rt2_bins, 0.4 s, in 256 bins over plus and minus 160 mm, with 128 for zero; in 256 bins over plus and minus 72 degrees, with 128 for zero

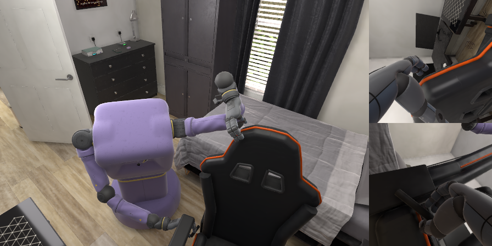R 619 232 517, 63 63 -45, -14 67 73, 26, tips 17 19 105, 26 61 106, 7 61 106. L 577 424 1103, 43 56 -71, -83 56 -6, 83, tips 17 18 99, 26 -103 98, 7 -103 98. Camera 1158 85 1596, -79 16 -59, 20 98 0

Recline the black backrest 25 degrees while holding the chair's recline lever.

0 130 131 127 128 128 128 165 128 125 129 128 131 129 128 129 128 129 129 126 128 128 128 0 128 133 125 128 123 126 128 126 127
